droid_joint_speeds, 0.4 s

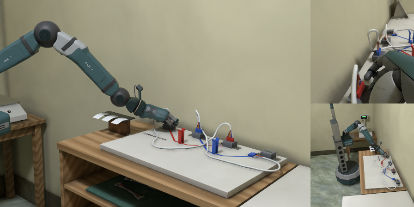R joints 62 48 89 -18 62, 444 -641 43, 73 -24 -65, -28 -96 3, 26, tips 16 18 107, 16 75 107, 7 43 74. Torso joints 478. Base. Camera -1012 -1205 505, 89 39 -24, 40 -92 2

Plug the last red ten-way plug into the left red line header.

[0.04, -0.19, 0.19, -0.01, 0.00, 0.74, 0.000, 0.000, 0.000, 0.000, 0.000, 0.000, 0.000, 0.000, 0.000, 0.000, 0.000, 0.000, 0.000]
